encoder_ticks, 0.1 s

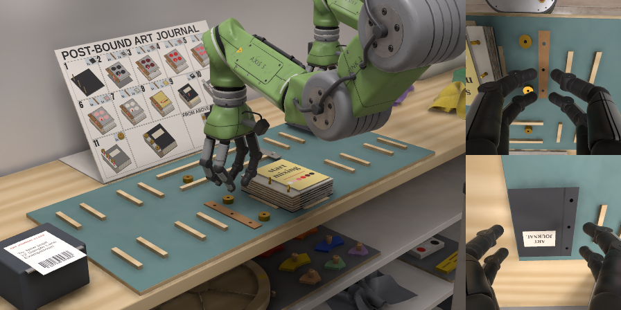R joints 16 23 26 49 139 120 34, 584 -338 84, 0 0 -100, 0 100 0, 104, tips 18 -60 146, 18 60 146, -18 60 147, -18 -60 146. L joints -10 -38 69 70 44 -125 -36, 396 141 84, 0 0 -100, 1 100 0, 16, tips 18 17 146, 18 -16 146, -18 -16 146, -18 16 146. Torso joints 769. Base. Camera -495 939 626, 69 -62 -38, -67 -74 -2
2226,2305,2341,2603,3631,3414,2430,104,18,-60,146,18,60,146,-18,60,147,-18,-60,146,1934,1614,2828,2846,2548,625,1635,16,18,17,146,18,-16,146,-18,-16,146,-18,16,146,769,0,0,2048

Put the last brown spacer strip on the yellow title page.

2225,2296,2367,2582,3635,3407,2435,104,18,-59,147,18,60,147,-18,60,147,-18,-59,147,1933,1643,2766,2852,2523,666,1611,18,18,17,147,18,-17,147,-18,-17,147,-18,17,147,768,0,0,2048
